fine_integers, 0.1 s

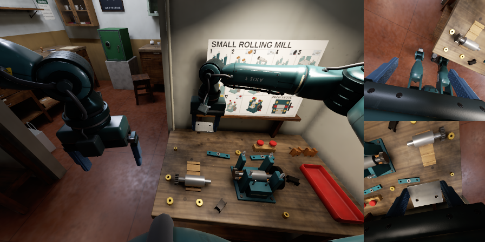R 492 -141 215, 0 0 -100, 22 97 0, 67. L 330 130 270, -1 0 -100, 0 -100 0, 110. Base. Camera 115 -10 549, 78 -9 -61, -12 -99 0
49177,-14143,21482,3543,31179,27,6743,33049,13018,26958,31375,7,-99,11000,0,0,0

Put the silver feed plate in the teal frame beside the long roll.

45112,-17838,23037,3421,31204,20,5776,32996,12993,26990,31380,4,-86,11000,2,-5,1
